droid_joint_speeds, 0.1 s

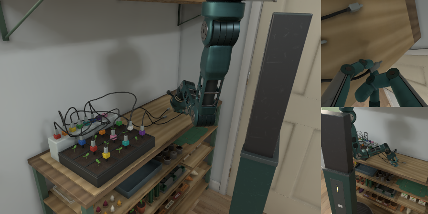R joints 54 4 101 17 -72 81, 328 -389 907, -1 -67 -74, -85 -39 35, 15, tips 0 -12 154, -18 -11 99, -13 8 150. Torso joints 774. Base. Camera -101 779 1476, 41 -82 -41, -89 -46 3

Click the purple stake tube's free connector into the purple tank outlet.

[-0.19, -0.25, 0.78, 0.14, 0.05, 0.24, 0.99, 0.000, 0.000, 0.000, 0.000, 0.000, 0.000, 0.000, 0.000, 0.000, 0.000, 0.000, 0.000, 0.00]
